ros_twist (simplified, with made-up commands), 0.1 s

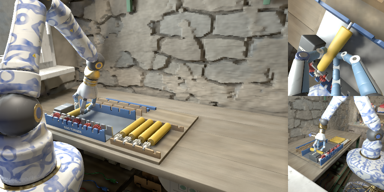R 447 189 49, -4 39 -92, 2 -92 -39, 18, tips 0 -34 146, 5 6 146, -7 6 144. Base. Camera -223 -541 433, 81 49 -32, 51 -86 -3

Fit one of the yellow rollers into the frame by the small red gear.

twist: {linear: {x: 0.000, y: 0.000, z: 0.000}, angular: {x: 0.00, y: 0.00, z: 0.00}}
gripper: {position: 0.020}
thumb: {thumb_x: 0.000, thumb_y: 0.000, thumb_z: 0.000}
index: {index_x: 0.004, index_y: 0.012, index_z: 0.002}
middle: {middle_x: -0.001, middle_y: 0.010, middle_z: 0.001}
cmd_vel: {linear: {x: 0.000, y: 0.000}, angular: {z: 0.00}}
